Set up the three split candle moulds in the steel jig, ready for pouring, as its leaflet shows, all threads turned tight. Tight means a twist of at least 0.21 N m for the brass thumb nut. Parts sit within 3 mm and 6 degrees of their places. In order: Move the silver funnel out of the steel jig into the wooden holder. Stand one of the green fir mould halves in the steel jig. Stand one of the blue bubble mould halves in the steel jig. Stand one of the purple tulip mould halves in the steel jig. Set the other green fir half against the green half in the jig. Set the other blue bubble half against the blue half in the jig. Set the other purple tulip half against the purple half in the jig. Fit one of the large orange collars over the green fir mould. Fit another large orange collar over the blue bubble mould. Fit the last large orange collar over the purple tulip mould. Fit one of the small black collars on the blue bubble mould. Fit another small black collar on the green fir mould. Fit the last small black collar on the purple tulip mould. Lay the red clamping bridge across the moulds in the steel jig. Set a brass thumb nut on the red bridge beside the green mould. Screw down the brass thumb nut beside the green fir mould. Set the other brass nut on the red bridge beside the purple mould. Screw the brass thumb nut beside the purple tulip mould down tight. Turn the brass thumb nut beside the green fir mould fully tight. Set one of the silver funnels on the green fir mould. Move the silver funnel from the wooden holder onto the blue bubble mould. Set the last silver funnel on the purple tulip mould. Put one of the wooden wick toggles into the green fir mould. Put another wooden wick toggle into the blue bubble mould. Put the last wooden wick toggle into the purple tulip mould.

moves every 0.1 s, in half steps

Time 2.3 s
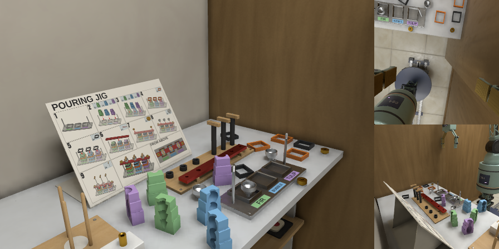C519 R638515444500600500568500573176e664357355

R500500500500500500460
R486508497500498500460
R464520492500496500460
R435536486500494500460
R416552480500490500460
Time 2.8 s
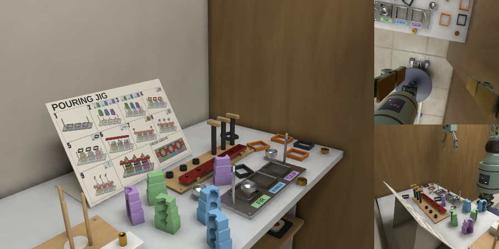C519 R628520442501600500566499575137e661358358

R405564478499486502460
R403568477501482503460
R403566477500480504460
R401566474500480504460
R401568476499478506473
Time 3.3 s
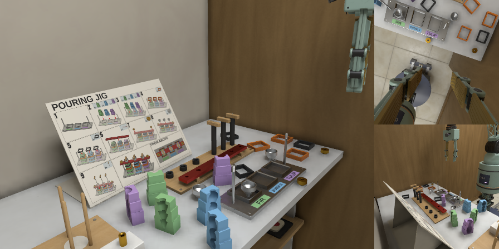C519 R602539436503600500552498585065e644363370

R401568476499476506500
R402566479499476506500
R400566478499476506500
R401566476499476506500
R401566476500478504500
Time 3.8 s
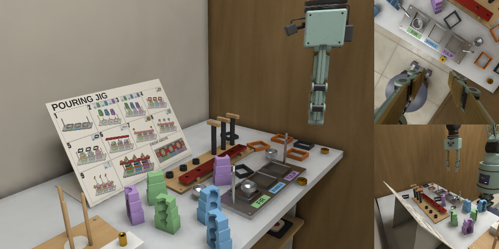C519 R576556430502600500532499595060e622373381

R401568476500478504500
R400568475499478506500
R401568476499480506500
R400566478499482506500
R405564478500486504500
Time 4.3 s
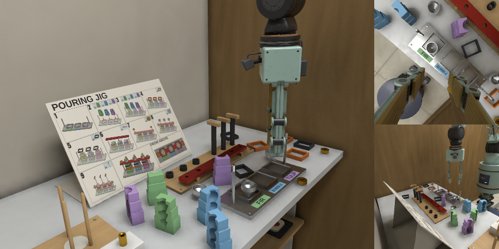C519 R550575423502600500514500599060e597387386

R413558480500488504500
R432550484499492506500
R453538491499496506500
R475522496
R491508500500498504500
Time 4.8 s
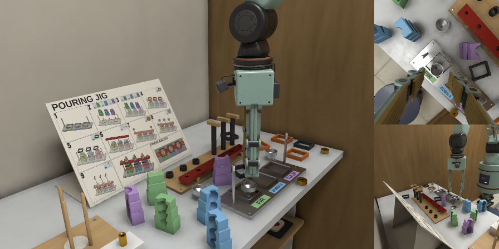C519 R536585420501600500509500600060e583397388

hold
R500498500501500503500
hold
R500500500
R500500500500500500491
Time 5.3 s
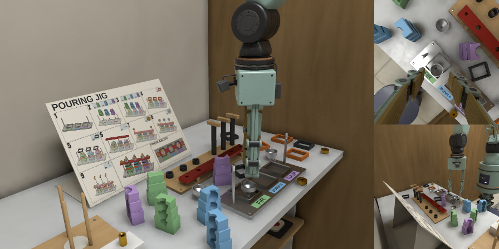C519 R536585420500600500509500600060e583397388

R500494500
R500486500500498500500
R499496502497492501500
R497520501496484500500
R497538501496484500500
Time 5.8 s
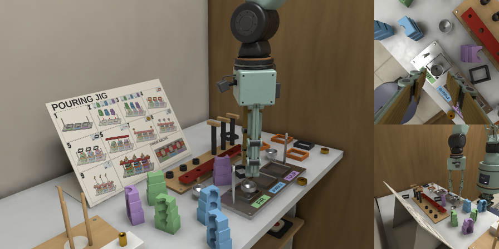C519 R536586420500600498501502600051e583397388

R498540499497488501500
R497526501
hold
hold
hold
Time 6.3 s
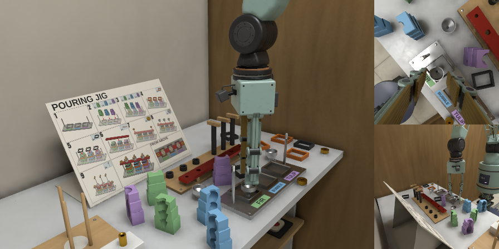C519 R536591420500600497497503600051e580401391

R501504498500498500500
R501520498
R500536500502500501500
R500536500
R501524498
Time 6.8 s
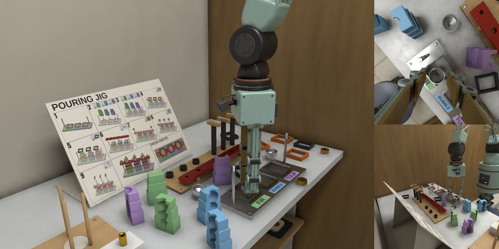C519 R536597420500600498497502600051e577405393

R500514500
R499508502
hold
R500500500
R500500500500500500482
R500500500
hold
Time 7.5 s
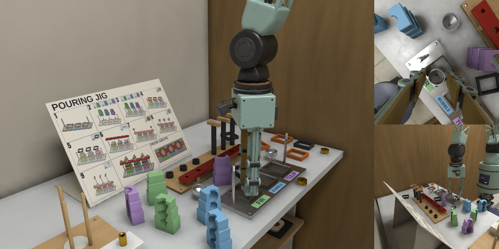C519 R536599420500600498497502600051e575406394

hold
hold
hold
hold
R500500500500500500493
R500500500500500500504
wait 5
R499472502
R494442506
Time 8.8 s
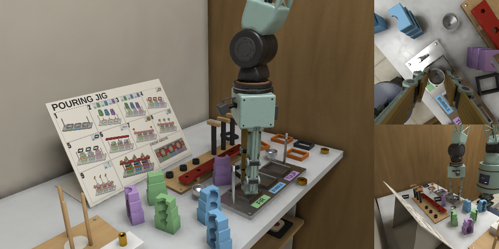C519 R536597420500600498497502600038e577405393

R483420516
R466420529
R450430546
R434448560
R420474573502500501500
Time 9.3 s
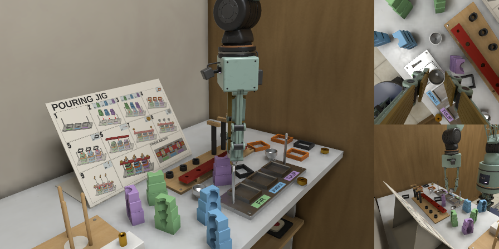C519 R525577430500600498497502600038e582398390

R412490580
R408502582
R405514583504500505500
R410528579
R420542573506500506500
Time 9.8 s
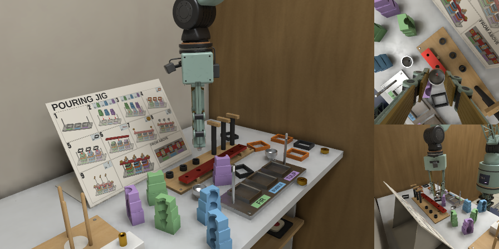C519 R502578451501600497497503600038e571415401

R437560557
R456570540
R474564522
R490550510
R499528502
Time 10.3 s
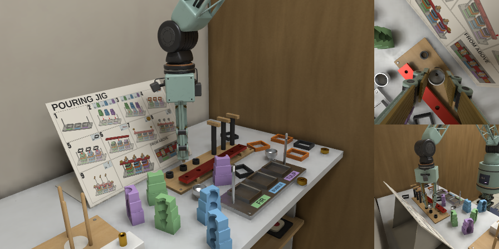C519 R492593460500600499497501600038e563430408

hold
hold
hold
hold
R499504502499500497500
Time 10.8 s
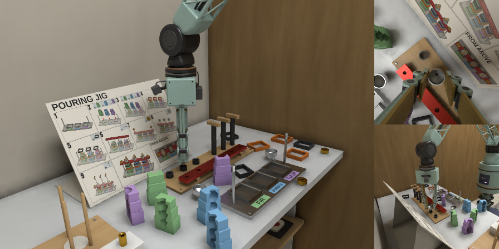C519 R492594460499600500497500600038e563430408

R499508502
R498512499499500497500
R501510498
R500510500
R500510500
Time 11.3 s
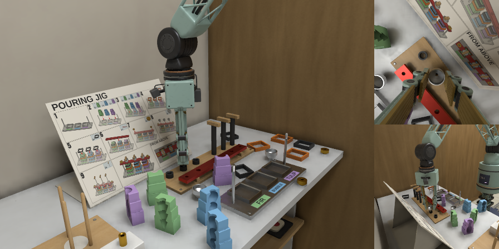C519 R492596460500600499497501600038e561433408

R500512500
R500510500
hold
hold
R500500500
hold
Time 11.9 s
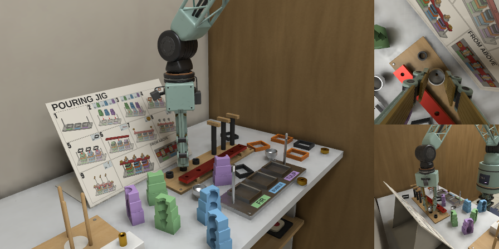C519 R492598460500600499497501600038e561434409

hold
hold
R500500500500500500510
hold
hold
hold
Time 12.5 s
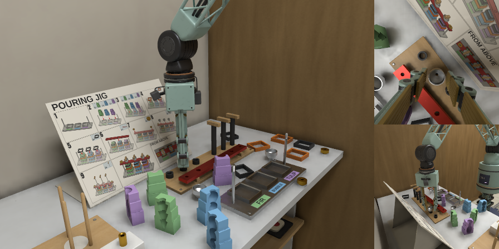C519 R492598460500600499497501600049e561434409

hold
hold
R498476499500498500500
R498450495500496500500
R493432483500486500500
R489436469500474500500
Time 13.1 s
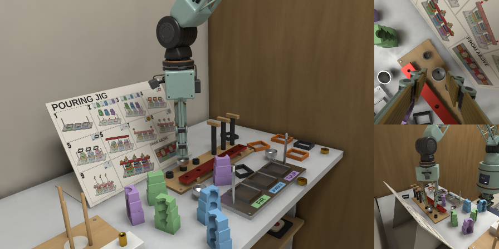C519 R490587458500600500489500599049e563428406

R482450454500454500500
R480462444498436499500
R478478443499428497500
R480488448498426499503
R479494450498424499500
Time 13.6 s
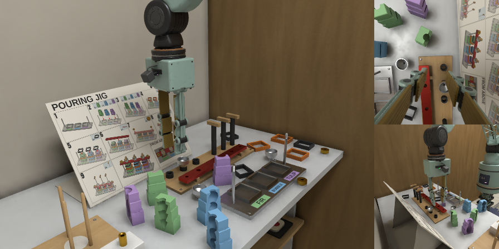C519 R485580444500600500434500575049e563421396

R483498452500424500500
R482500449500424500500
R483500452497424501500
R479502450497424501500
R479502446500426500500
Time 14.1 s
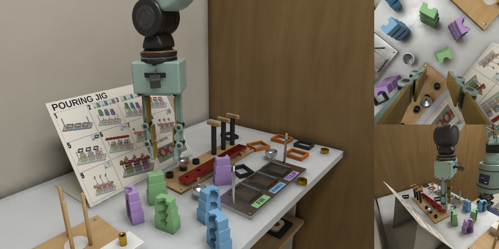C519 R480580431500600500401500513052e559419388

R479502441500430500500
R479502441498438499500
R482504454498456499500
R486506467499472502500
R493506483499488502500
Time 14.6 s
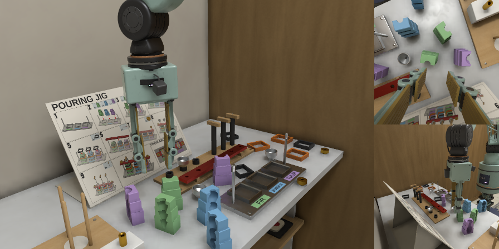C519 R476581418500600501405500470052e556418380

hold
hold
hold
R504496488498518499483
R506494476500540500500
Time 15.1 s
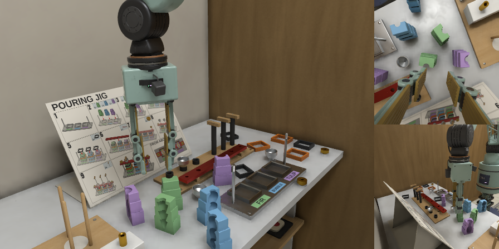C519 R476581417500600500402500479049e556418380

R508494468500562500500
R511496467500574500500
R509500471500580500500
R508500473500580500500
R507500474498580499500
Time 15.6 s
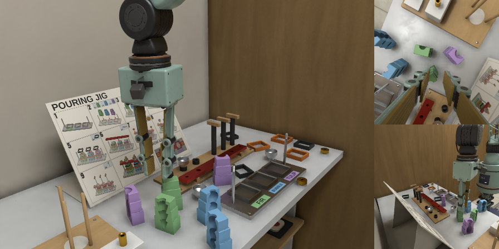C519 R478580408500600501412499547035e557414375

R509500475498580499500
R508500477498580499500
R506500476500580500500
R506500476500580500500
R507500474500580500500
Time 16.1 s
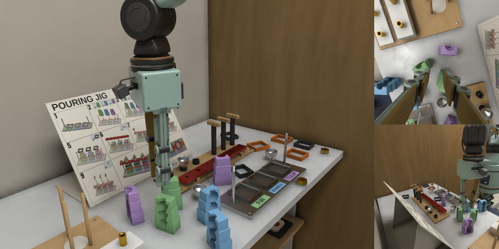C519 R480580402500600501468499595035e557412371

R509500475498580499500
R508500473498578499500
R509500471500576500500
R508502468500574500500
R509504471498558499500
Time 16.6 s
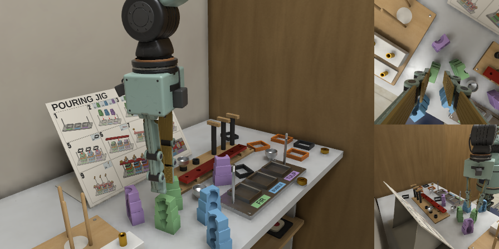C519 R483581394500600501537499593035e558409367

R508506477498538499500
R504504488500518500500
hold
R500500500
hold
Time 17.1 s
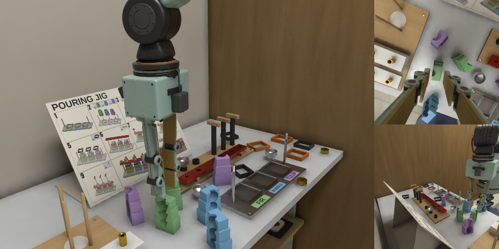C519 R483581392500600501548499588035e558409365

R500504500
R500522500
R500542500
R500542500
R502530501499500502500
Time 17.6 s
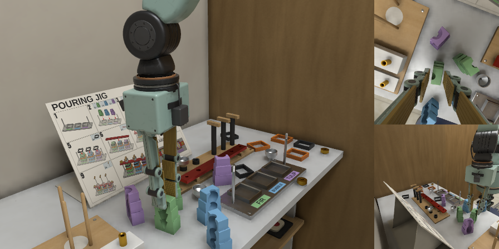C519 R483589392500600500548500588035e555413366

R500516500
R500510500
hold
hold
hold
R500500500500500500481
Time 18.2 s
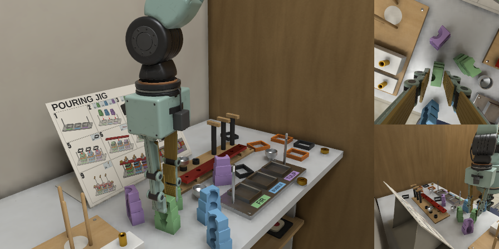C519 R483591392499600500548500588035e554414367

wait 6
R500500500500500500490
hold
hold
hold
hold
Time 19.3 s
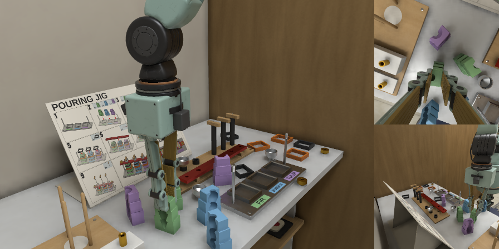C519 R483591392499600500548500588023e554414367

R502470501
R506440506500498500500
R520406513498492499500
R533396522499482497500
R550394534499468497500
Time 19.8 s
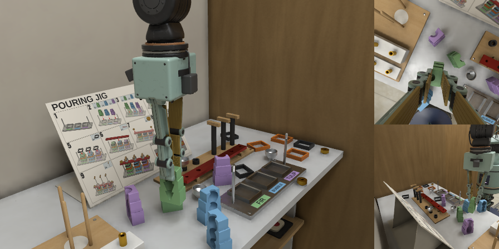C519 R489570395499600500539500592023e564403366

R563404543499454497500
R574422549499442497500
R577432551499434497500
R576448552502430496500
R573458551502430496500
